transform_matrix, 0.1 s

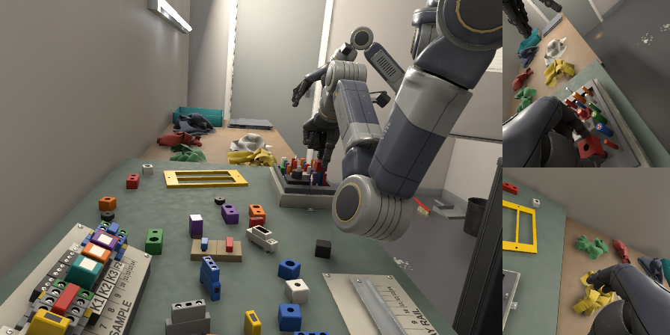R 381 -371 1074, 0 0 -100, 100 0 0, 96, tips 15 -12 123, 21 106 124, 4 106 125, -13 107 122, -28 104 102. L 295 -111 963, 1 0 -100, -43 90 0, 11, tips 15 -28 124, 15 -64 125, 7 -44 63, -10 -43 56, -22 -42 51. Base. Camera 183 762 1179, 31 -91 -28, -94 -34 8
right matrix: 0.000 1.000 -0.002 0.381 1.000 0.000 0.003 -0.371 0.003 -0.002 -1.000 1.074; gripper: 0.096; thumb: 0.015 -0.012 0.123; index: 0.021 0.106 0.124; middle: 0.004 0.106 0.125; ring: -0.013 0.107 0.122; little: -0.028 0.104 0.102
left matrix: -0.903 -0.429 0.006 0.295 -0.429 0.903 0.001 -0.111 -0.006 -0.001 -1.000 0.963; gripper: 0.011; thumb: 0.015 -0.028 0.124; index: 0.015 -0.064 0.125; middle: 0.007 -0.044 0.063; ring: -0.010 -0.043 0.056; little: -0.022 -0.042 0.051
base: 0.000 0.000 0.000

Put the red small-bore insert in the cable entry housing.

right matrix: 0.000 1.000 -0.001 0.381 1.000 0.000 0.002 -0.371 0.002 -0.001 -1.000 1.074
left matrix: -0.911 -0.413 0.001 0.280 -0.413 0.911 -0.005 -0.120 0.001 -0.005 -1.000 0.962; gripper: 0.000; thumb: 0.017 -0.051 0.117; index: 0.019 -0.042 0.118; ring: -0.011 -0.043 0.055; little: -0.021 -0.042 0.050
